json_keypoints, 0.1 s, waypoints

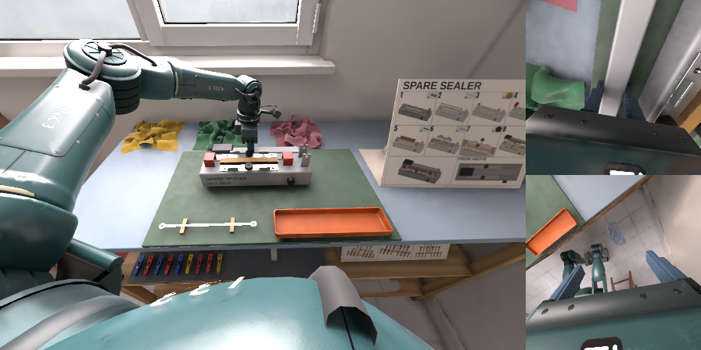R 337 -341 305, 0 1 -100, 0 -100 -1, 110. L 586 222 34, 1 0 -100, -94 -33 -1, 34. Base. Head 18 45. Camera 107 25 436, 67 22 -71, 31 -95 0
{"right": {"points": [337.1, -341.7, 425.1, 337.0, -276.0, 305.5, 337.0, -406.0, 304.7]}, "left": {"points": [585.5, 222.0, 154.1, 561.1, 212.9, 34.0, 611.7, 230.8, 34.3]}, "base": [0.0, 0.0, 0.000], "head": [0.313, 0.784]}

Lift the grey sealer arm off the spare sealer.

{"right": {"points": [336.3, -340.4, 424.9, 336.4, -275.1, 305.1, 336.3, -405.1, 304.7]}, "left": {"points": [586.1, 222.2, 154.1, 554.5, 210.5, 34.1, 618.3, 233.2, 34.2]}, "base": [0.4, -0.4, 0.000], "head": [0.299, 0.773]}
